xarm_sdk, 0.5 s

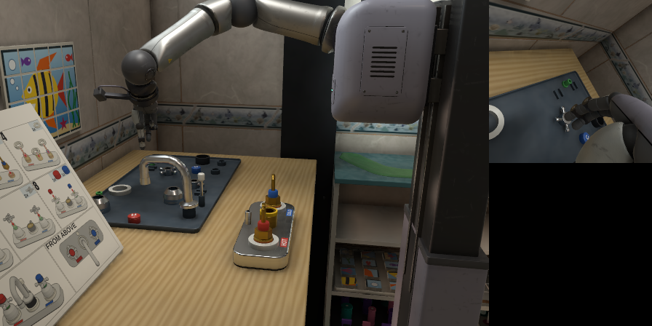R 551 -70 135, -1 0 -100, 28 -96 0, 61, tips 12 2 104, 20 76 106, 5 76 105, -8 34 55. Base. Camera 145 908 396, 16 -94 -29, -99 -17 1
arm.set_servo_cartesian([551.3, -70.2, 134.7, -179.8, 0.8, 16.0])
arm.set_gripper_position(647)
arm.move_thumb(12.1, 2.3, 104.4)
arm.move_index(19.9, 76.5, 105.5)
arm.move_middle(5.2, 75.9, 104.9)
arm.move_ring(-8.3, 33.8, 55.1)
base.move(0.0, 0.0, 0.0)

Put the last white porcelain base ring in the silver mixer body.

arm.set_servo_cartesian([616.1, -62.9, 61.7, -179.6, 0.2, 17.0])
arm.set_gripper_position(649)
arm.move_thumb(12.1, 2.4, 104.4)
arm.move_index(20.0, 76.3, 105.6)
arm.move_middle(5.2, 76.4, 105.3)
arm.move_ring(-8.3, 33.8, 54.9)
base.move(-0.1, 0.0, 0.0)
